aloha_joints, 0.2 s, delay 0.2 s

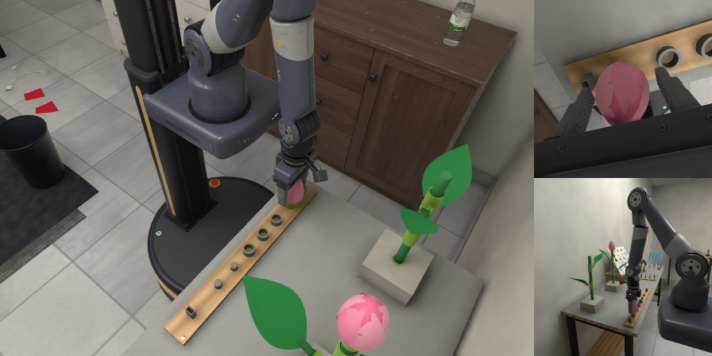R joints 9 46 123 1 11 -10, 332 -44 75, 0 0 -100, 0 -100 0, 76. Torso joints 544. Base. Camera 641 -575 850, -38 52 -77, 79 61 2
[0.163, 0.799, 2.151, 0.018, 0.189, -0.179, 0.69, 0.544, 0.000, 0.000, 0.000]

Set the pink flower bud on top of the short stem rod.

[0.163, 0.848, 2.142, 0.024, 0.147, -0.185, 0.69, 0.544, 0.000, 0.000, 0.000]
